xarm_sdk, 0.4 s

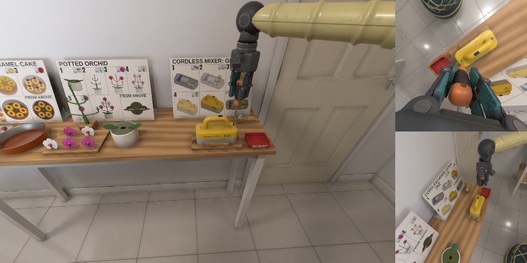R 750 -48 238, 1 1 -100, 64 77 1, 30. Camera 136 13 514, 78 12 -61, 16 -99 0
arm.set_servo_cartesian([749.9, -48.0, 238.0, 179.6, 0.0, 140.2])
arm.set_gripper_position(228)

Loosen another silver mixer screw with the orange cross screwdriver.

arm.set_servo_cartesian([749.3, -48.6, 237.9, 179.5, 0.1, 190.7])
arm.set_gripper_position(160)
